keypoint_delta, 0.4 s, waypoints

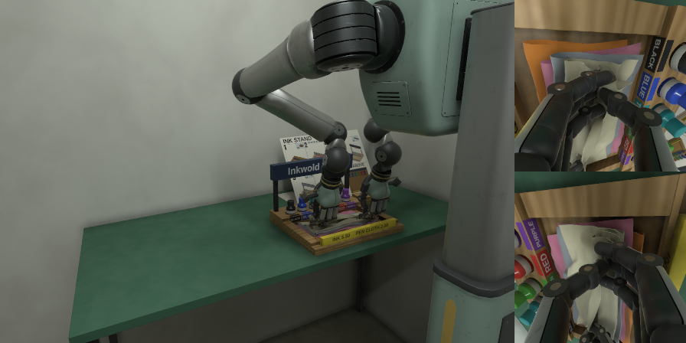R 356 438 1035, -15 94 30, 40 33 -85, 0, tips 0 1 141, 23 3 144, 0 15 148, -23 4 144. L 188 440 988, -14 94 31, -38 -34 86, 0, tips 0 7 145, 23 5 144, 0 -10 149, -23 1 144. Base. Camera 490, -1 26 97, 100 3 0

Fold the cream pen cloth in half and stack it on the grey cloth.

R492500518t500506497i500501500m500488496r500499500 L494500513500499500500500500t500485492i500501499m500515494r500502499 B500500500
